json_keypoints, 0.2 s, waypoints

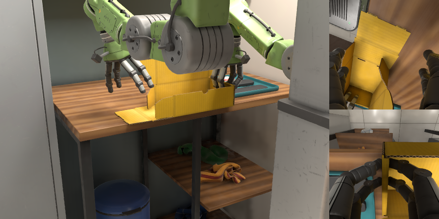R 495 -171 849, 9 1 -100, -5 100 0, 3, tips 19 -7 146, 18 11 146, -18 10 146, -18 -9 145. L 542 155 890, -8 -27 -96, 93 33 -17, 126, tips 19 74 147, 18 -74 146, -18 -74 146, -18 74 147. Base. Camera -495 560 1183, 85 -43 -32, -45 -89 -1
{"right": {"points": [484.7, -172.2, 968.5, 496.0, -182.7, 848.9, 495.0, -159.8, 849.0], "thumb": [18.7, -7.5, 146.0], "index": [18.4, 11.5, 145.8], "middle": [-18.4, 10.1, 146.1], "ring": [-18.4, -9.0, 145.5]}, "left": {"points": [551.5, 187.5, 1004.8, 609.9, 178.7, 877.4, 474.3, 130.4, 902.3], "thumb": [18.9, 73.9, 146.9], "index": [18.4, -74.4, 146.5], "middle": [-18.4, -73.8, 146.5], "ring": [-18.4, 74.2, 146.6]}, "base": [0.0, 0.0, 0.000]}

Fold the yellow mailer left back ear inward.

{"right": {"points": [484.4, -171.8, 966.8, 495.6, -181.5, 847.3, 494.7, -161.6, 847.3], "thumb": [18.6, 16.8, 130.9], "index": [18.4, -23.8, 123.6], "middle": [-18.4, -25.5, 122.9], "ring": [-18.4, 23.7, 124.8]}, "left": {"points": [559.7, 178.3, 982.7, 609.7, 151.1, 854.3, 468.4, 132.3, 886.2], "thumb": [18.7, 73.5, 146.7], "index": [18.4, -74.5, 146.4], "middle": [-18.4, -74.7, 146.6], "ring": [-18.4, 74.4, 147.1]}, "base": [0.0, -0.1, 0.000]}
